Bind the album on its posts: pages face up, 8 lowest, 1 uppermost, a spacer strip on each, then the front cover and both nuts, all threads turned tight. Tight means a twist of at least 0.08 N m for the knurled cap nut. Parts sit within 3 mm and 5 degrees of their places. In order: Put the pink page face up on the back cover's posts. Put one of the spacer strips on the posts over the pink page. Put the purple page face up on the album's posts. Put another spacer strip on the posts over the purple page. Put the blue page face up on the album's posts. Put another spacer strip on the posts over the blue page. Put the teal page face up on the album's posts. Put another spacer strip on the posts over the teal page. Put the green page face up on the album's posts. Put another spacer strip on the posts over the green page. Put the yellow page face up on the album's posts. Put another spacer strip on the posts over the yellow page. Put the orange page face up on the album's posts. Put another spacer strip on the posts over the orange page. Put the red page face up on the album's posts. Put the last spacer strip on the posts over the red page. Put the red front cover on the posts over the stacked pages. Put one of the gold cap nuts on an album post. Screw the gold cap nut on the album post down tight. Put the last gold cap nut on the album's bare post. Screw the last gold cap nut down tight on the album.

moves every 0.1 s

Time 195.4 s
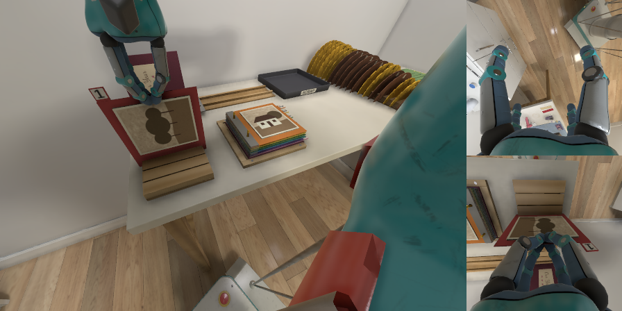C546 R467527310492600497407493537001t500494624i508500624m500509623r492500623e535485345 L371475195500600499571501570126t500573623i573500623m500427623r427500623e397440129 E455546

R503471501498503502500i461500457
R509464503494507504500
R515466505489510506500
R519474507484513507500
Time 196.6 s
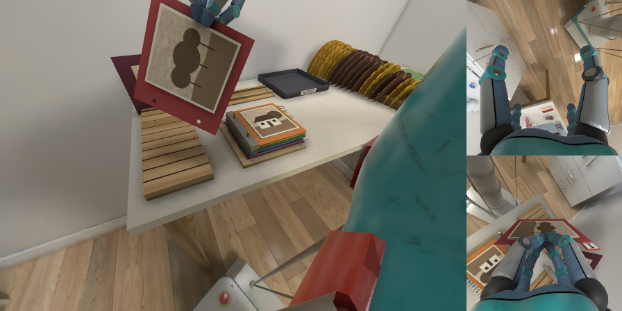C546 R493505321450574454442511581001t500494624i508500624m500508623r492500623e589483341 L371475195500600499571501570126t500573623i573500623m500427623r427500623e397440129 E455546

R538509517482515507500
R537513517482514507500
R537516516482514507500
R536519515482514507500
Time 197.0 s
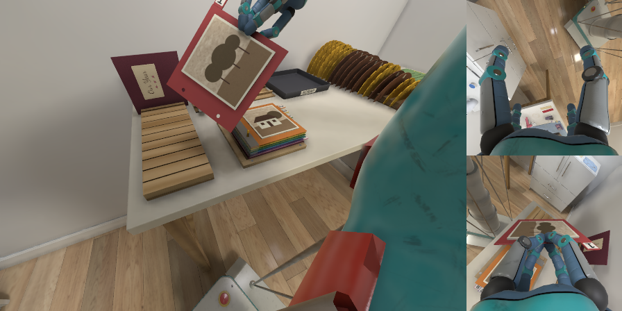C546 R508510329432554450459529586001t500494624i508500624m500508623r492500623e610485326 L371475195500600499571501570126t500573623i573500623m500427623r427500623e397440129 E455546

R535523514482515507500
R534526514481515508500
R533529513481515508500
R532533511482515507500e510526466
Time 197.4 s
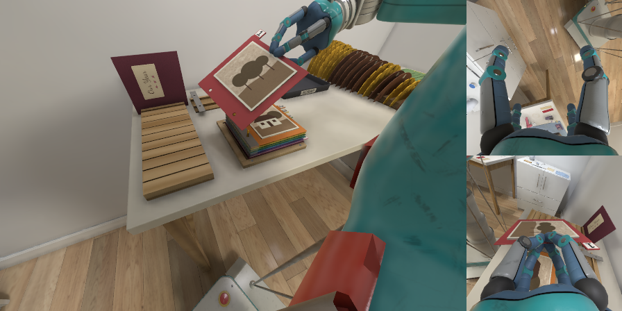C546 R523520335416531455474549583001t500494624i508500624m500508623r492500623e620498309 L371475195500600499571501570126t500573623i573500623m500427623r427500623e397440129 E455546

R530535510482514507500e505524470
R527535509483513507500
R522532508486511506500
R515526505491507504500
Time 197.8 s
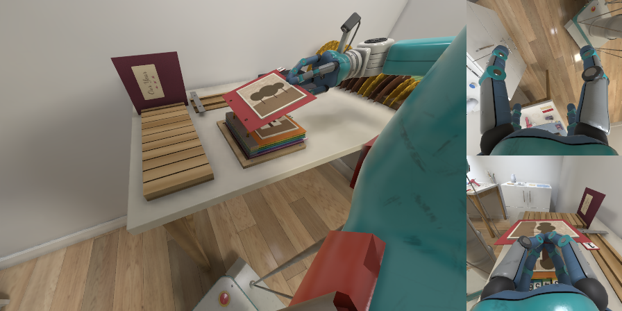C546 R535535340406511468483566573001t500494624i508500624m500508623r492500623e620509298 L371475195500600499571501570126t500573623i573500623m500427623r427500623e397440129 E455546

R508517502495504502500e494515491
R502507501
hold
hold
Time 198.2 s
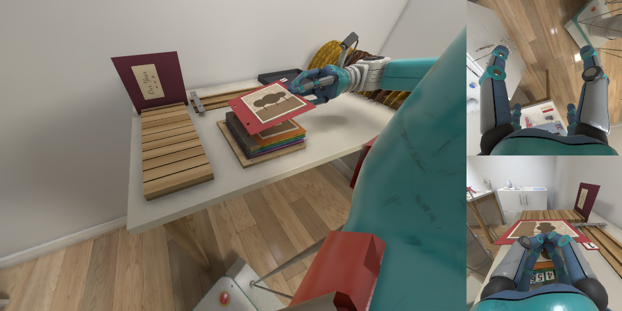C546 R536540341405508471484569570001t500494624i508500624m500508623r492500623e619513295 L371475195500600499571501570126t500573623i573500623m500427623r427500623e397440129 E455546

hold
R500505501499498501500
R500510501499496502500
R500508501
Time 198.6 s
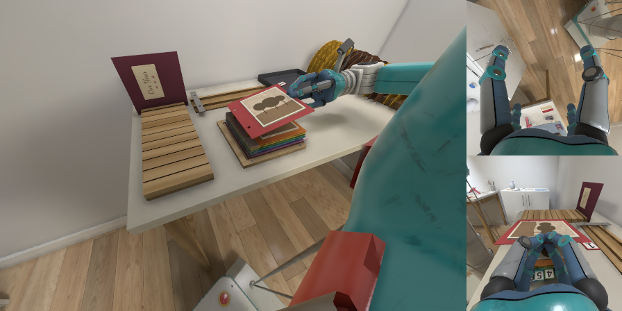C546 R536543341406506467481569569001t500494624i508500624m500508623r492500623e617514297 L371475195500600499571501570126t500573623i573500623m500427623r427500623e397440129 E455546

R500504500
R500503499
R500503500
R500503500
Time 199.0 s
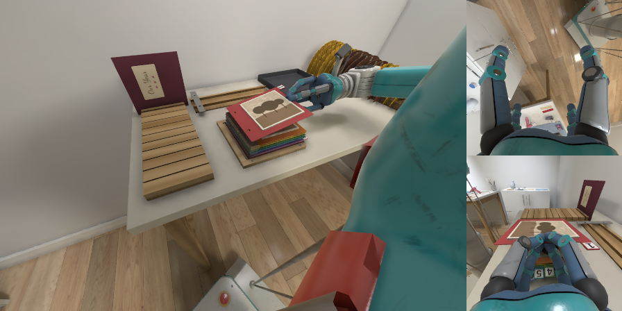C546 R536545341406506467481570569001t500494624i508500624m500508623r492500623e616515297 L371475195500600499571501570126t500573623i573500623m500427623r427500623e397440129 E455546

R500502500
R501501500
R501501500
R501501499
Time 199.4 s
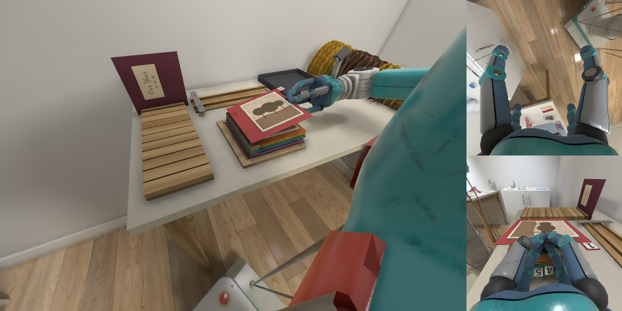C546 R536546341406506467481569569001t500494624i508500624m500508623r492500623e615516297 L371475195500600499571501570126t500573623i573500623m500427623r427500623e397440129 E455546

hold
R500499499
R499499499
R499500500
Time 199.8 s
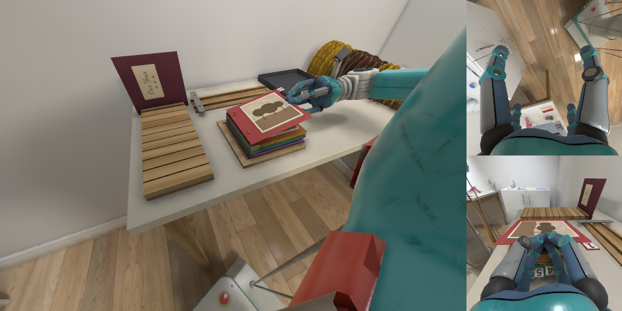C546 R536546341406507467481569569001t500494624i508500624m500508623r492500623e615516297 L371475195500600499571501570126t500573623i573500623m500427623r427500623e397440129 E455546

hold
R500499501
R501499501
R501501500
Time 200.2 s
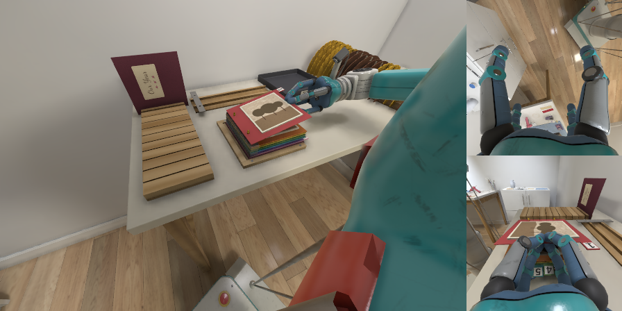C546 R536547341406507467481569569001t500494624i508500624m500508623r492500623e615516297 L371475195500600499571501570126t500573623i573500623m500427623r427500623e397440129 E455546

R501503499
hold
hold
hold
R499499499t500529475i464500463m500463464r536500465
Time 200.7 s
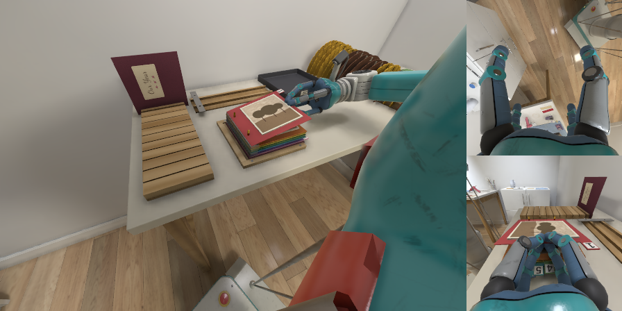C546 R536548341406507467481570569001t500494624i508500624m500508623r492500623e614517297 L371475195500600499571501570126t500573623i573500623m500427623r427500623e397440129 E455546

R499499499501500499500t500511489i481500483m500481484r518500484
R500499499501500498500t500486499i508500497m500507498r492500498
R500498500501500498500t500482499i518500499m500518500r482500500
Rt500478501i520500501m500521502r479500502
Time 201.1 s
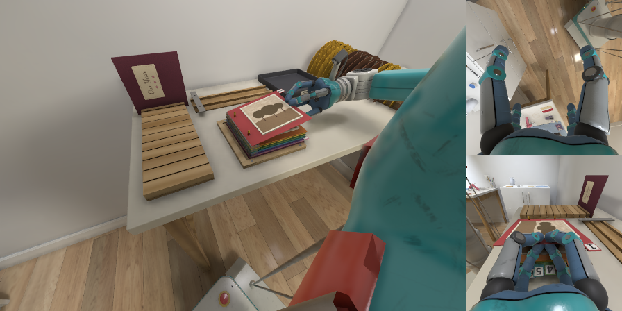C546 R536548341406509467482569570015t500485622i513500621m500513621r487500621e615516297 L371475195500600499571501570126t500573623i573500623m500427623r427500623e397440129 E455546

R501499500500500499500t500486501m500516502r484500503
Rt500495500i507500501m500507500r494500501
Ri501500500m500501500
Rt500502500
R501499500r501500500
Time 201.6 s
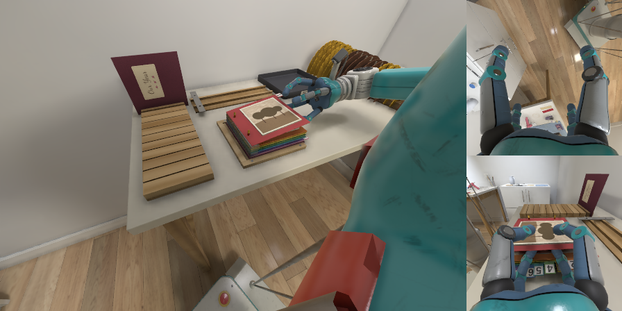C546 R536548341406510467483569570041t500473623i527500623m500527623r473500623e615516297 L371475195500600499571501570126t500573623i573500623m500427623r427500623e397440129 E455546

R510497504502500496500m500499500
R519495508504500491500
R523490512507499485500
R522485516511496482500
